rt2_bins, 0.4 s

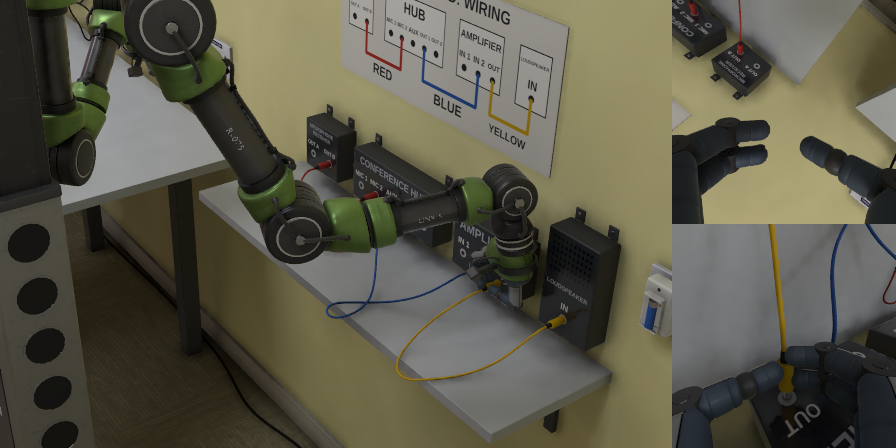R 585 -358 74, 13 52 -84, -4 85 52, 3, tips 0 -9 126, 12 9 129, -12 12 132. L 412 392 257, 72 -22 -66, -23 82 -53, 24, tips 0 22 129, 12 -20 131, -12 -20 131. Base. Camera -494 -1432 1070, 50 71 -50, 82 -57 1

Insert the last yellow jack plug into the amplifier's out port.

0 135 127 129 128 128 128 255 128 128 128 128 128 128 128 128 128 128 128 128 128 128 128 206 128 128 128 128 128 128 128 128 128 128 128 128
